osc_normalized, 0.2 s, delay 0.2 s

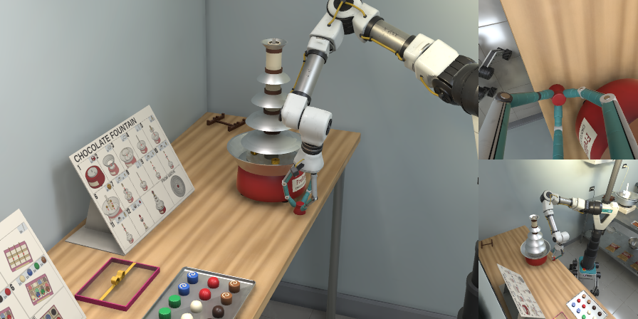R 350 -451 28, -1 -24 -97, -3 -97 24, 19, tips 0 -15 198, 14 8 199, -14 8 199. Base. Camera 1420 1223 1078, -42 -81 -42, -89 46 0

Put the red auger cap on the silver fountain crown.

[0.002, -0.001, 0.144, 0.000, 0.000, 0.000, 0.95, 0.000, 0.000, 0.000, 0.000, 0.000, 0.000, 0.000, 0.000, 0.000, 0.000, 0.000, 0.000]
